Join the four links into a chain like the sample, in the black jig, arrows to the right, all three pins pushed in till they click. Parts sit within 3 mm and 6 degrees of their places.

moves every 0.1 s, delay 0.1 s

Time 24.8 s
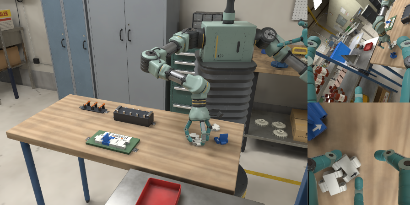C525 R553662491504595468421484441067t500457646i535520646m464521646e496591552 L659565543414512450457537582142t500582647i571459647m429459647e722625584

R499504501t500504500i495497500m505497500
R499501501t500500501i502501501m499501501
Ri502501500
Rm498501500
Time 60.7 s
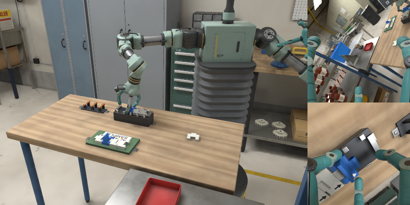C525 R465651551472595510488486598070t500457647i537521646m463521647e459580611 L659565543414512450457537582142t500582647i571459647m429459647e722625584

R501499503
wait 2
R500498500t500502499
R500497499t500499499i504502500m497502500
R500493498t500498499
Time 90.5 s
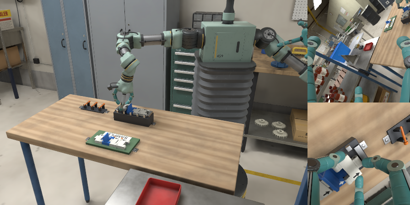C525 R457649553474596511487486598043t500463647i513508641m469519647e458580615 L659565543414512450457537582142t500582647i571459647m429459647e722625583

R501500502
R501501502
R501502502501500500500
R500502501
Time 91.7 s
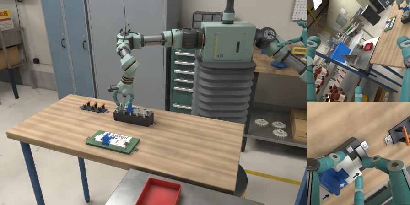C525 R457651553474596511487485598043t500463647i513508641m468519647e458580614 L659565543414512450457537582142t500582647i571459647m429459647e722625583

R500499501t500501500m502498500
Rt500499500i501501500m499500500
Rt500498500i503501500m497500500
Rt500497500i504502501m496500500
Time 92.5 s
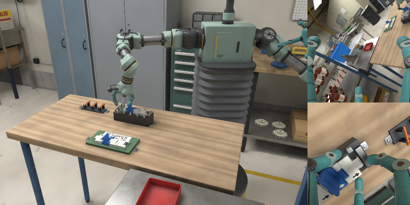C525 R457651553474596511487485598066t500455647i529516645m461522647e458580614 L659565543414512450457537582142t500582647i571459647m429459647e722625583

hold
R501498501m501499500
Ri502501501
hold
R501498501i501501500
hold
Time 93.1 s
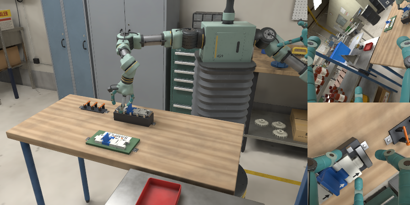C525 R457651553474596511487485598070t500457647i537521646m462521647e458580614 L659565543414512450457537582142t500582647i571459647m429459647e722625583

hold
R501495501
R501490501
R501481501
R501472501
R501464501
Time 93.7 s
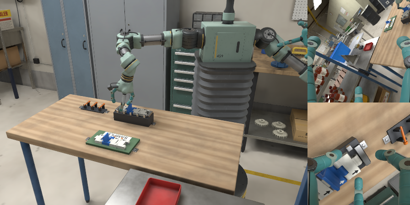C525 R457647553474596511487485598070t500457647i537522646m462521647e458579615 L659565543414512450457537582142t500582647i571459647m429459647e722625583

R501461501
R501465501
R501473501
R501483501
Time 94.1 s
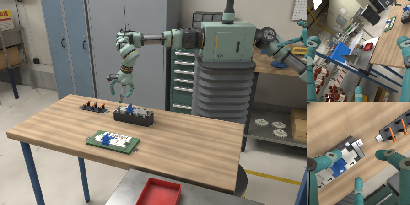C525 R457636553474596511487485598070t500457647i537522646m462521647e458578615 L659565543414512450457537582142t500582647i571459647m429459647e722625583

hold
hold
hold
hold
B498497496
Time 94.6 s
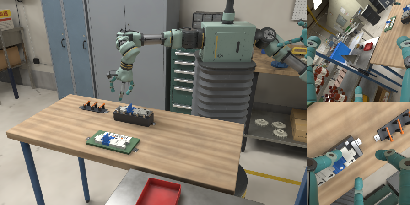C525 R457634553474596511487485598070t500457647i537522646m462521647e458578615 L659565543414512450457537582142t500582647i571459647m429459647e722625583

B492490483
R499499503 B483481467
B475472452
B469465441
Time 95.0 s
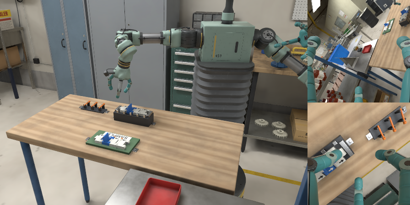C525 R451633562474596513492484598070t500457647i537522646m462521647e453578626 L652566542412511454461536585142t500582647i571459647m429459647e715625581

B465462435
B465462435
B469466441
B475472452
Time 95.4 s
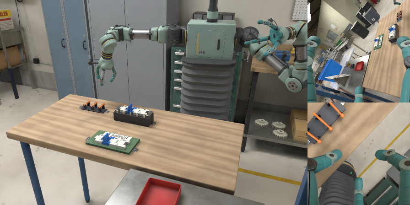C525 R422634610478596517510485598070t500457647i537522646m462521647e438578670 L615564552405512471478537590142t500582647i571459647m429459647e688625576

B483481466
B492491483
hold
hold
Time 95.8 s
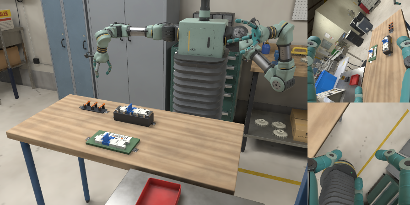C525 R412634637480596519521485597070t500457647i537522646m462521647e434578694 L598564559402512482487537592142t500582647i571459647m429459647e672626575

hold
hold
hold
hold
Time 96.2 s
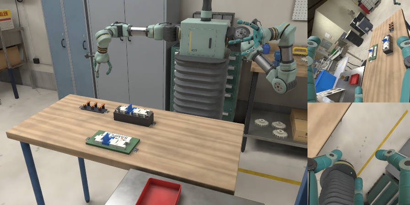C525 R412633635479596520520485597070t500457647i537522646m462521647e434578694 L599565557402512482487536592142t500582647i571459647m429459647e672625575

hold
hold
hold
hold
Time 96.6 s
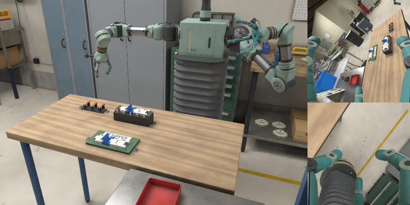C525 R412634636479596519520485597070t500457647i537522646m462521647e434578694 L598565558402512481487537592142t500582647i571459647m429459647e672625575

hold
hold
R503500494498496501500t500503500i498499500m503499500
R505502484496491501500t500511500i491494500m510495500
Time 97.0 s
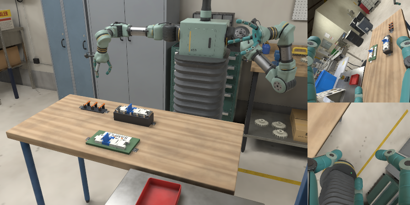C525 R412633635479596520520485597070t500457647i537522646m462521647e434578694 L598565558402512481487537592142t500582647i571459647m429459647e672625575

R510506469493484502500t500512500i490494500m511494500
R513510455491477503500t500513500i490494500m511494500
R517515441488469503500t500513500i490494500m511493500
R520520431486464503500t500506500i490494500m510494500
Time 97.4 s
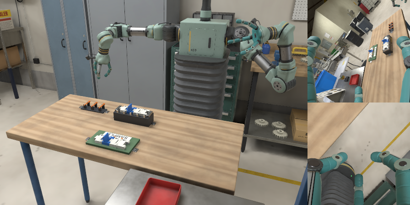C525 R415636624475596508502492600044t500471647i527515647m474515647e433579690 L598565558402512481487537592142t500582647i571459647m429459647e672625575

R521524426486461501500t500506499i496498500m505497499
R521527425486461500500t500503500i495498500m504498500
R519530429487463498500t500505499i497498499m505497498
R517531437488467498500t500501500i498499500m501499500
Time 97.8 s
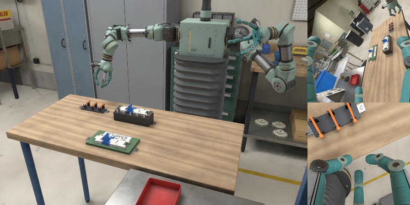C525 R421643603475596486465505593028t500478647i520512647m481511647e432582682 L599565558402512481487537592142t500582647i571459647m429459647e672625575

R513530451490474497500i499499500
R509526465492481498500
R505520480495489499500
R503514490
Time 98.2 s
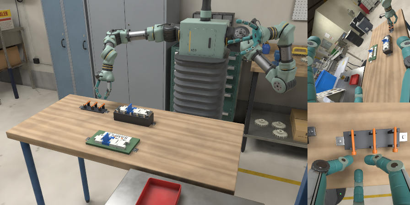C525 R427655583487594468436517575024t500479646i518510646m483510647e432588672 L598565558402512481487537592142t500582647i571459647m429459647e672625575

R502507497499498500500
hold
hold
hold
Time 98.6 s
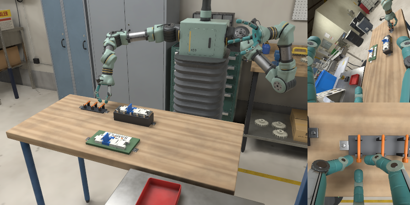C525 R428657582488593466434518573024t500479646i518510646m482510647e432589671 L599565558402512481487537592142t500582647i571459647m429459647e672625575

R501504502
R501508502
R501511503
R501510502m501500500
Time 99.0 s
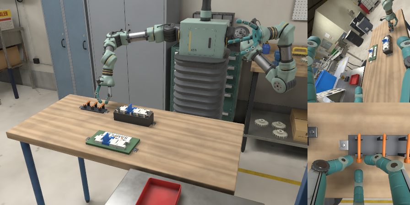C525 R428659582488593466434518573024t500479646i518510646m482510647e432589671 L599565558402512481487537592142t500582647i571459647m429459647e672625575

R500507501t500503499i495497498m505498498
Rt500503500i497499500m503499500
Rt500504500i496498500m504498500
Rt500504501
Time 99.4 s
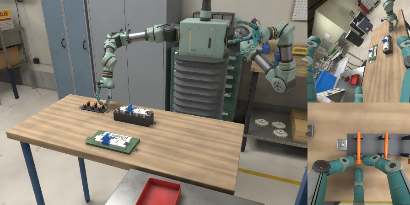C525 R428662582488593466434518573019t500482646i515509646m485509646e432590671 L598565558402512481487537592142t500582647i571459647m429459647e672625575

R501498501t500504500i497498500m503498500
Rt500505500i496498500m504498500
R501497501t500505500i496498500m504498500
Rt500500499i501500500m504498500
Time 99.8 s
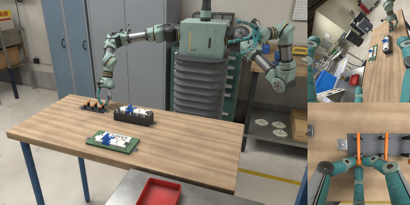C525 R428662582488593466434518573011t500486647i512508647m489507646e432590671 L599565558402512481487537592142t500582647i571459647m429459647e672625575

Rt500499499m504497500
Rm504497500
R501497501m504497500
Rt500501500i498498499m502499499
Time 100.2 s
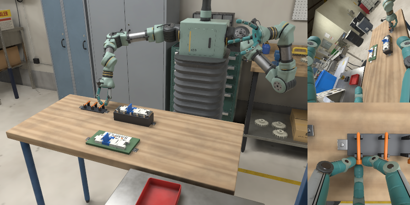C525 R428662582488593466434518573008t500485646i513508647m494503647e432590671 L598565558402512481487537592142t500582647i571459647m429459647e672625575

Rt500506498i492495497m506497496
Rt500510495i487492493m510494492
Rt500511494i487492492m511494492
Rt500510495i488492493
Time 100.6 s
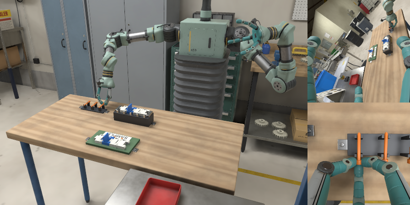C525 R428661582488593466434518573003t500488646i510507646m497502644e432590671 L598565558402512482487537592142t500582647i571459647m429459647e672625575

Rt500509496i489492493m509495494
hold
R501496501m508495495
R502493501
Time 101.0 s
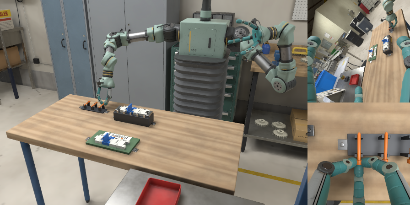C525 R428661582488593466434518573002t500488646i510507646m497502644e432590671 L599565558402512481487537592142t500582647i571459647m429459647e672625575

R508487499
R517481497
R531476493e499492489
R545474489501500501500t500506497i494493496m504498497
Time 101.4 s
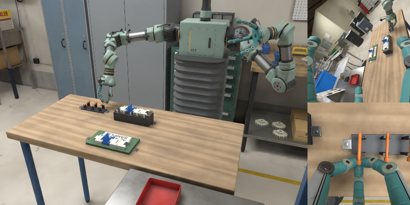C525 R432656581488593466434518573002t500488646i510507646m497502644e432588671 L598565558402512481487537592142t500582647i571459647m429459647e672625575

R557476486502500501500
R566480484
R571485483502500500500
R573490483
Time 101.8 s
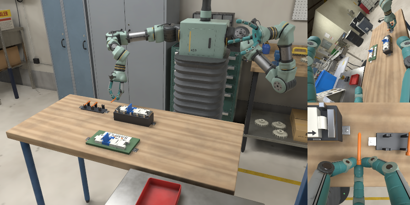C525 R449650578487594467434516573003t500488646i510507646m496502644e432587664 L599565558402512481487537592142t500582647i571459647m429459647e672625575

R573496483500500499500i493493495m505497497
R573501483499500499500
R569506483498500499500t500507496i492492495
R562510483t500508496m506497497
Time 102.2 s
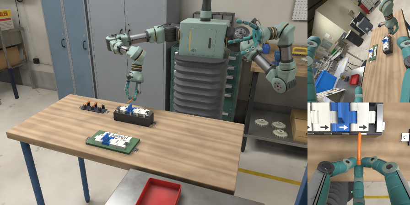C525 R473649572488594468434516573003t500488646i510507646m496502644e436589648 L599565558402512481487537592142t500582647i571459647m429459647e672625575

R550512484499499499500
R536512486499499499500i491491494
R522509489
R510506493
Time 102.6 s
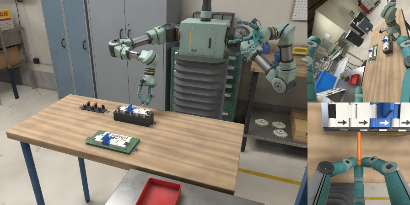C525 R490654567489593466433518572003t500488646i511507646m497502645e443595632 L599565558402512481487537592142t500582647i571459647m429459647e672625575

R503503496t500509496m506496496
Ri490491493
Rm507496496
R500499501t500509495
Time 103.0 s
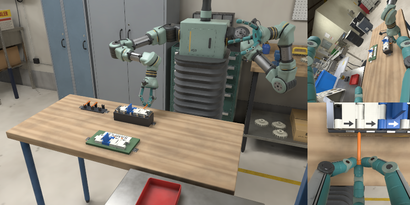C525 R491655566489593466433518572003t500488646i511507646m497502645e444595631 L599565558402512481487537592142t500582647i571459647m429459647e672625575

Rt500510495i489490493
hold
hold
hold
R499499501
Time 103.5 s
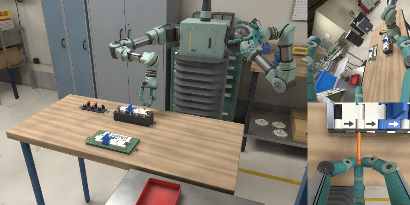C525 R491655566489593466433518572002t500488646i511506646m497502645e444595631 L599565558402512481487537592142t500582647i571459647m429459647e672625575

R499499502
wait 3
R500499501
R500500501
hold
R499500500
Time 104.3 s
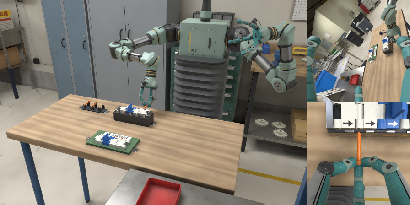C525 R491655566489593466433518572002t500488646i511506646m497502645e443596631 L599565558402512482487537592142t500582647i571459647m429459647e672625575

R499499499
R498499497
R498499495
R498499494
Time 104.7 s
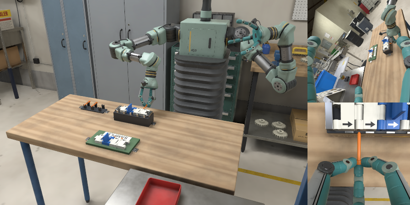C525 R490655565489593466433518572002t500488646i511506646m497502645e444596631 L599565558402512482487537592142t500582647i571459647m429459647e672625575

R497498494
R497498494
R497498495
R497498495501500500500
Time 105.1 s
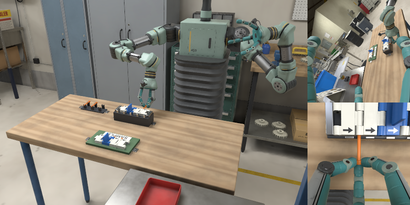C525 R490655563489593466433518572002t500488646i511506646m497502645e444596630 L599565558402512481487537592142t500582647i571459647m429459647e672625575

R497498495i490489493m506497497
R498498494
R498499494
hold
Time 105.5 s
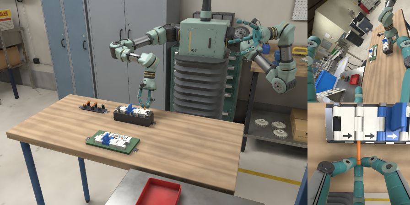C525 R489655561489594467433518572002t500488646i511506646m497502645e445595629 L599565558402512481487537592142t500582647i571459647m429459647e672625575

R499499499
hold
hold
Rt500508496i492492494m505497497
Rt500503499i497497498m502499499
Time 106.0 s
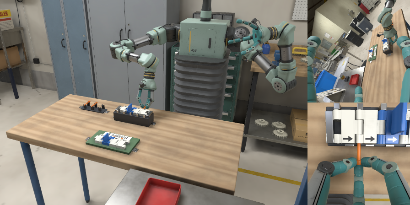C525 R489655560489594467433518572002t500488646i511506646m497502645e445595628 L599565558402512481487537592142t500582647i571459647m429459647e672625575

Rt500499500i501500500m499500500
Rt500498500i502501500m498501500
Rt500497500i503501500m497502500
Rt500496500i503501500m497502500
Ri503501500
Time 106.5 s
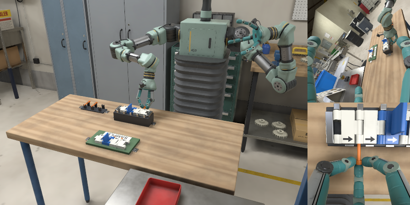C525 R489655560489594467433518572007t500485646i513508646m495503645e445595628 L599565558402512481487537592142t500582647i571459647m429459647e672625575

Rt500500499i501500500m497502500
Rt500501500m493504500
R501498504m493504501
R502498506t500499501
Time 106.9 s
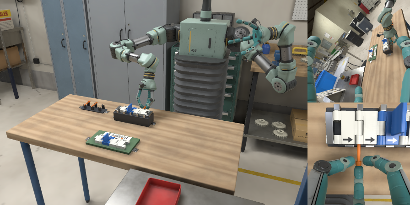C525 R489655560489594467433518572014t500483646i515508646m490506645e445595629 L599565558402512482487537592142t500582647i571459647m429459647e672625575

R502497507i500500501m497502501
R502497508499501500500
R502496508499501501500
R502497508
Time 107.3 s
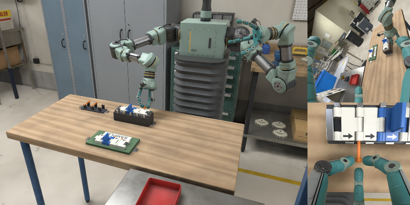C525 R489655561489594467433518572018t500483647i515508647m486508646e444595629 L599565558402512482487537592142t500582647i571459647m429459647e672625575

hold
hold
hold
Rt500505500i495497500m504498500
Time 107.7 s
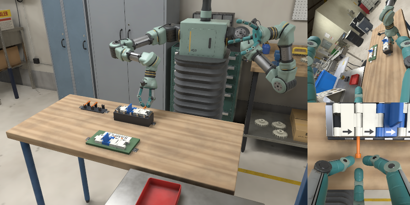C525 R490654563488593466434518573018t500483647i515508647m485509646e444595630 L599565558402512481487537592142t500582647i571459647m429459647e672625575

hold
Rt500505500i495497500m504498500
Rt500505500i495497499m504497500
Rt500505500i495497499m504497500
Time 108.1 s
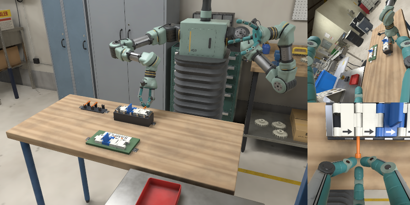C525 R490654563488593466434518573007t500489647i509505647m490506647e444595630 L599565558402512482487537592142t500582647i571459647m429459647e672625575

Rt500505500i495497500m504497500
Rt500505500i496498500m504497500
Rm505497500
Rt500505498i494497497m506497497
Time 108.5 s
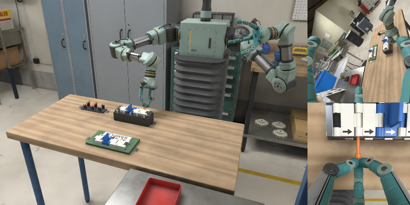C525 R490654563488593466434518573000t500492648i507504648m492504648e444595630 L599565558402512481487537592142t500582647i571459647m429459647e672625575

R499499499t500506497i493496496m507496496
R498499497
R498499495
R498498494
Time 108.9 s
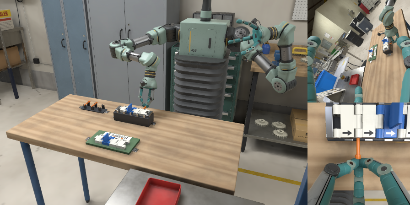C525 R489654562488593467434517573000t500493647i506504648m493504647e444595629 L599565558402512481487537592142t500582647i571459647m429459647e672625575

R497498494t500506497i492495496m508495496
R497498493499500500500t500518490i478486484m522487484
R496498493t500526482i468481471m531482472
R497499493t500522486i473483477m527484478
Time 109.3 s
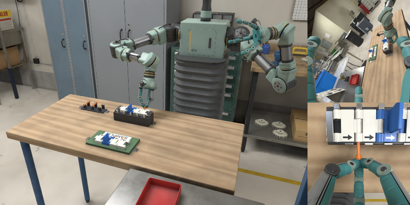C525 R489654560488593466434518573000t500495647i505504647m494504647e445595629 L599565558402512481487537592142t500582647i571459647m429459647e672625575

R497498493t500530477i464478462m536479463
R496498492
R495498491
R495498490t500528478
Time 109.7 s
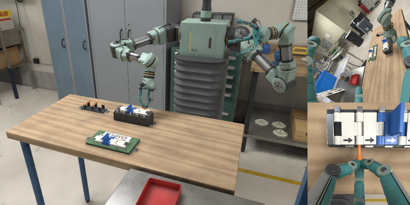C525 R488654559488594467434517573000t500497646i504505647m495505647e445595628 L599565558402511482487537592142t500582647i571459647m429459647e672625575

R494498488
R495499489
R495498491
R495498492
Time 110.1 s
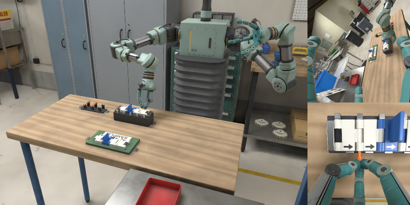C525 R488654556488594467434518573000t500497646i504505647m495505647e446595627 L599565558402512481487537592142t500582647i571459647m429459647e672625575

R495498492
R495498491
R495498491
R496498491
